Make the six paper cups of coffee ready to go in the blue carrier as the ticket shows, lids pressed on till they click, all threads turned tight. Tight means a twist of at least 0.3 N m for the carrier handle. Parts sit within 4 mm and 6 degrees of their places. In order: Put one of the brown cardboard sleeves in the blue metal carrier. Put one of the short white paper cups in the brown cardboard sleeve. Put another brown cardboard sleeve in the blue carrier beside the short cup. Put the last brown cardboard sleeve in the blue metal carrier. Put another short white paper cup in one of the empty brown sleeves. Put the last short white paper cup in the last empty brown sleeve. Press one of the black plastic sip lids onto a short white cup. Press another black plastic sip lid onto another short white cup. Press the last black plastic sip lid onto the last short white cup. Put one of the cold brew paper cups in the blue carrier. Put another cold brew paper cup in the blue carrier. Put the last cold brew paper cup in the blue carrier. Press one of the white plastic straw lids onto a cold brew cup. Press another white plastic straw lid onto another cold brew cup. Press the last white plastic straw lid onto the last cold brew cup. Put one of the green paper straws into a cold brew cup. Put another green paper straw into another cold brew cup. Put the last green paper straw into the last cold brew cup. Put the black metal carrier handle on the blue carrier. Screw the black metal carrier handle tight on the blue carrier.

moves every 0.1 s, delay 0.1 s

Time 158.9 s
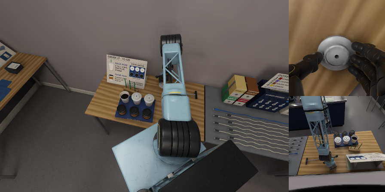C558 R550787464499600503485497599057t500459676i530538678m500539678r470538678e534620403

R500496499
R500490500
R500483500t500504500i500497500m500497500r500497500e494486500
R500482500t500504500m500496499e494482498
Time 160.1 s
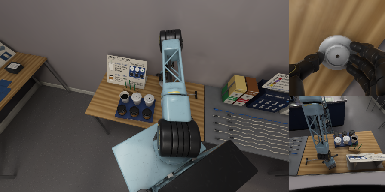C558 R550780464499600503485497599054t500461676i530535678m500539678r470535678e533613402

R499478499m500498500
R497466497
R493459494
R489457490
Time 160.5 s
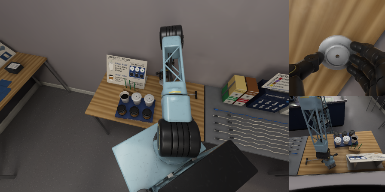C558 R550772463499600504485496599055t500460676i530536678m500538679r470535678e532605401

R485461486
R482465482
R477471477t500501500
R472476473
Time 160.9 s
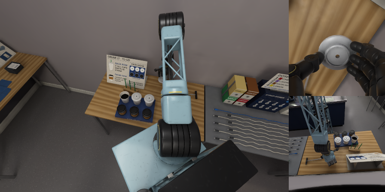C558 R544756458499600504485496599055t500460676i530536678m500538679r470536678e528588397

R468482468
R465487465
R462490462
R460491461
